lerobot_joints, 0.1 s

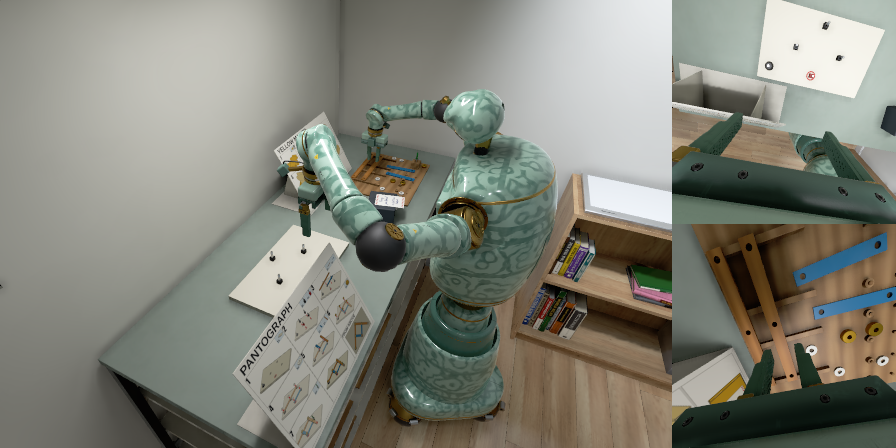R joints 105 55 -110 67 -108 91 75, 566 -460 89, -1 0 -100, -100 4 1, 30. L joints 153 64 -117 108 164 -130 89, 417 343 345, 0 0 -100, 0 -100 0, 110. Torso joints 275. Base. Camera 45 1003 937, 34 -70 -63, -90 -44 1
{"right_j1.pos": 105.2, "right_j2.pos": 54.9, "right_j3.pos": -110.4, "right_j4.pos": 66.6, "right_j5.pos": -107.6, "right_j6.pos": 91.3, "right_j7.pos": 75.2, "right_grip.pos": 27, "left_j1.pos": 152.6, "left_j2.pos": 63.5, "left_j3.pos": -116.9, "left_j4.pos": 107.9, "left_j5.pos": 163.7, "left_j6.pos": -129.5, "left_j7.pos": 88.9, "left_grip.pos": 100, "t1.pos": 274.7, "forward.pos": 0.0, "left.pos": 0.0, "turn_left.pos": 0.0}

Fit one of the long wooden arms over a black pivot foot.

{"right_j1.pos": 100.9, "right_j2.pos": 53.0, "right_j3.pos": -109.6, "right_j4.pos": 58.2, "right_j5.pos": -105.1, "right_j6.pos": 87.9, "right_j7.pos": 67.8, "right_grip.pos": 27, "left_j1.pos": 152.6, "left_j2.pos": 63.6, "left_j3.pos": -117.0, "left_j4.pos": 107.9, "left_j5.pos": 163.8, "left_j6.pos": -129.6, "left_j7.pos": 88.9, "left_grip.pos": 100, "t1.pos": 274.7, "forward.pos": 0.0, "left.pos": 0.0, "turn_left.pos": 0.0}
